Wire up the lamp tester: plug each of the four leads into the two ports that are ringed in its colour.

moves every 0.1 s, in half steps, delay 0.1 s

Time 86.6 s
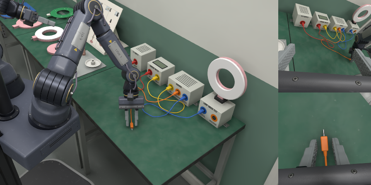C538 R498726482504590458400500491028e454609520 L406643561591541509527459413110e315570508

hold
R501498498500502500472
hold
hold
hold
hold
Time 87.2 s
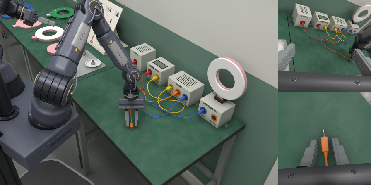C538 R499726482503590458400500492013e454609520 L406643561591541509527459413110e315569508

hold
hold
hold
R503466504500496500500
R509434509500490500500
R523428508502480501500
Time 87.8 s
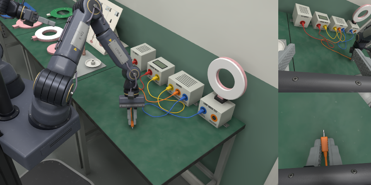C538 R499720483505591458401500488012e451604518 L406643561591541509527459413110e315569508

R539444503500468500500
R560458498500454500500
R573470496498444499500
R582478491498438499500
R582482491500436500500
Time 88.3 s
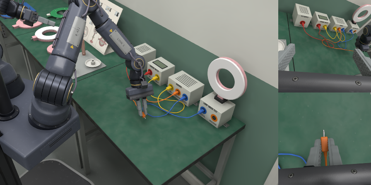C538 R515709483522590463414499449012e454595511 L406643561591541509527459413110e315569508

R582484491500436500500
R582486491501436498500
R581490493501436498500
R581492493501436498500
R583498492500436500500
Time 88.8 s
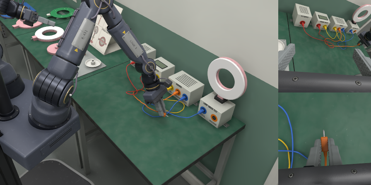C538 R537706481539590481457500410012e470589495 L406643561591541509527459413110e315569508

R580502490500436500500
R581504493500436500500
R581506493501436498500
R579510492501436498500
R579512492501436498500e571538368
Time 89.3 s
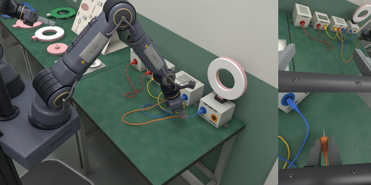C538 R558709480543590505514499401012e491590466 L406643561591541509527459413110e315569508

R582514491500438500500
R580518495500440500500
R572520502503450499500
R561524510503464499500
R551524518500478500500
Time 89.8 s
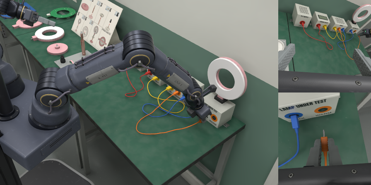C538 R579713480536590525558499419012e506608440 L406643561591541509527460413110e315569509

R538520522500488500500
R518510517
hold
R497498501
hold
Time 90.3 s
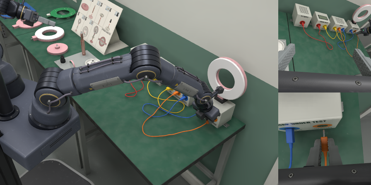C538 R584717483534590527563499422012e509615441 L406643561591541509527460413110e315569508

hold
R501498503
R503498506
R503498506
R504498505
R504498505
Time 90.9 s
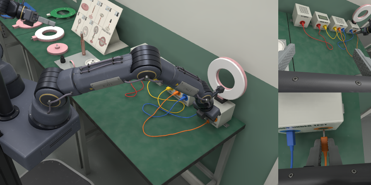C538 R585717484534590527563499422012e509616442 L406643561591541509527460413110e315569508

R506498506
R510498510500500500500
R516498513
R521498516
R521498516
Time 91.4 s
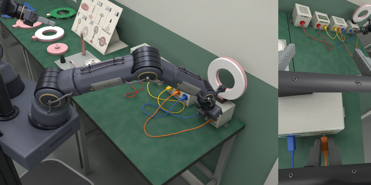C538 R588717486533591526563500422012e511618444 L406643561591541509527460413110e315569509

R519498515
R513498509
R505498503
R497498496
R496498495
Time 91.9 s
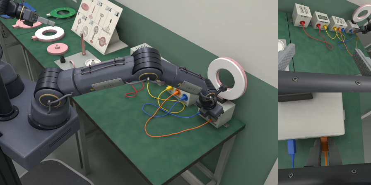C538 R588717486533591526563500422012e511618444 L406643561591541509527460413110e315569508

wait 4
R495496497
hold
hold
R493496496500500500516
hold
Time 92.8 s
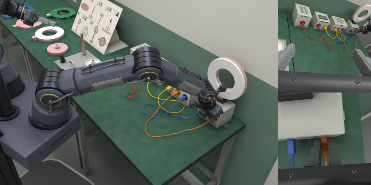C538 R588717486534590527563499422012e510618444 L406643561591541509527460413110e315569508

hold
hold
hold
hold
hold
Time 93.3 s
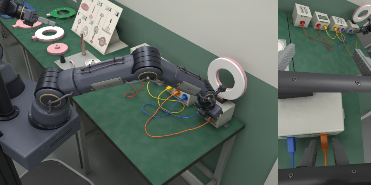C538 R588717486534590527563499422028e510617443 L406643561591541509527460413110e315569508

hold
R499496502
R501496503
hold
R497498501
hold
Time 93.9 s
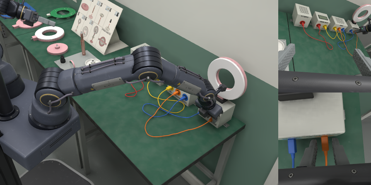C538 R588717486534590527563499422028e510618444 L406643561591541509527460413110e315569508

hold
R486468488
R473438479500500500540
R463424471500500500540
R456428468500500500540
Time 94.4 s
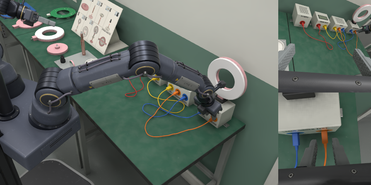C538 R583707483534590527563499422028e506608440 L406643561591541509527460413110e315569508

R450428462500500500540
R446430457499500502540
R442430456
R442434456
R440432452
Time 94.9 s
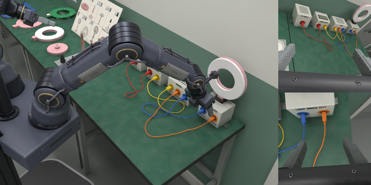C538 R570689472534590526563499422070e491590432 L406643561591541509527460413110e315569509

R445436455
R465460472
R487486491
hold
hold
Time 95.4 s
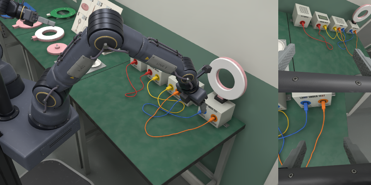C538 R562680466534590526563499422070e482582429 L406643561591541509527460413110e315569508

hold
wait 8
R496498498
hold
R498498499
hold
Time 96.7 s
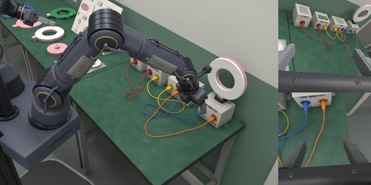C538 R562680466534590526563499422070e482582429 L406643561591541509527460413110e315569508

hold
hold
hold
hold
hold
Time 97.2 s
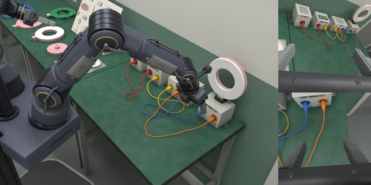C538 R562680466534590526563499422070e482582429 L406643561591541509527460413110e315569508

done
